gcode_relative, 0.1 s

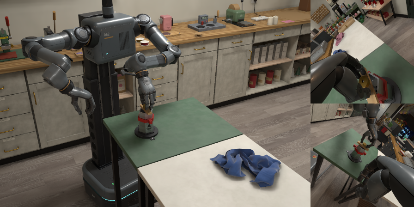R 520 -446 226, 0 0 -100, 25 97 0, 14, tips 17 31 123, 25 62 125, 6 62 124, -14 62 121. L 555 -129 163, -1 1 -100, -98 18 1, 34, tips 16 -21 124, 26 -72 124, 6 -72 124, -13 -40 66. Base. Camera 1707 -1000 923, -69 56 -46, 63 77 -1

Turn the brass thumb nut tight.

T2 G91 G1 X6.8 Y7.5 Z0.5 A0.0 B0.0 C0.0 S34.0
